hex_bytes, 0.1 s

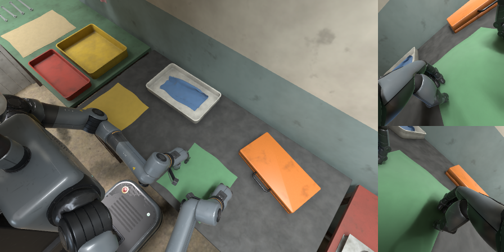R 124 960 181, 0 100 -1, 66 1 75, 27, tips 16 24 124, 25 67 124, 6 67 125, -13 40 67. L -34 960 327, 1 100 0, -66 1 -75, 25, tips 17 -26 124, 25 -68 125, 6 -68 125, -13 -40 67. Base. Camera 977, 0 88 48, 100 0 0

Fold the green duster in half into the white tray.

800800800800800800E4F7FE7EC8037FE7EC8008007E7800800800800800800800800800800D7A7FE7E98007FE81F7F6800811801800800800800800800
